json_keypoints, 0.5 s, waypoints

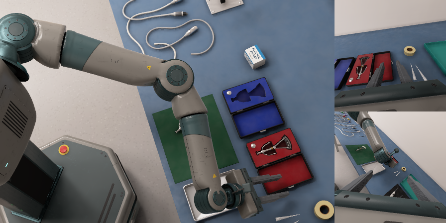R 680 -133 1036, 32 78 -54, 94 -19 29, 128. L 834 152 848, 65 50 -57, 61 -79 1, 43. Camera 789 -263 2335, -22 34 -92, 94 32 -11
{"right": {"points": [641.0, -226.9, 1100.3, 610.4, -119.5, 1014.4, 749.2, -147.4, 1057.3]}, "left": {"points": [755.8, 91.8, 916.0, 853.2, 127.0, 847.7, 814.8, 176.7, 847.4]}}

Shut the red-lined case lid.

{"right": {"points": [640.8, -226.0, 1100.6, 610.2, -118.6, 1014.5, 749.0, -146.6, 1057.5]}, "left": {"points": [757.6, 87.0, 911.4, 852.3, 124.8, 842.0, 817.4, 169.6, 842.0]}}
